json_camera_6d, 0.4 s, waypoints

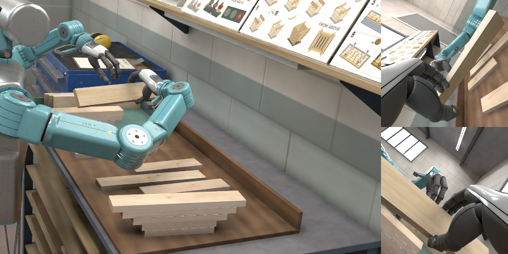R -179 -116 1889, -55 36 76, -31 -93 21, 51, tips 14 13 125, 21 79 125, 4 79 126. L -266 -164 1939, 45 87 18, -61 15 78, 40, tips 15 -19 125, 21 -74 125, 4 -74 125. Base. Camera 696, 10 -95 -31
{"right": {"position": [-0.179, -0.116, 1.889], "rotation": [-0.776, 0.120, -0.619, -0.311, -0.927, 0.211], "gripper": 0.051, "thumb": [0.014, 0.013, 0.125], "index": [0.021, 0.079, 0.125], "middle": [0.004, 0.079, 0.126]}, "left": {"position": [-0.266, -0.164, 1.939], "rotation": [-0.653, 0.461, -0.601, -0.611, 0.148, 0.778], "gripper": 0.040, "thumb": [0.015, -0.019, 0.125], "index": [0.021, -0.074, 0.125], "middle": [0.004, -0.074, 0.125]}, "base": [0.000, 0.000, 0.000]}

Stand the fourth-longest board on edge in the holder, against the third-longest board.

{"right": {"position": [-0.179, -0.117, 1.889], "rotation": [-0.776, 0.119, -0.619, -0.310, -0.927, 0.211], "gripper": 0.037, "thumb": [0.019, 0.053, 0.113], "index": [0.020, 0.053, 0.119], "middle": [0.004, 0.065, 0.122]}, "left": {"position": [-0.239, -0.169, 1.875], "rotation": [-0.625, 0.433, -0.650, -0.550, 0.347, 0.760], "gripper": 0.040, "thumb": [0.015, -0.019, 0.124], "index": [0.021, -0.074, 0.125], "middle": [0.004, -0.074, 0.125]}, "base": [0.000, 0.000, 0.000]}
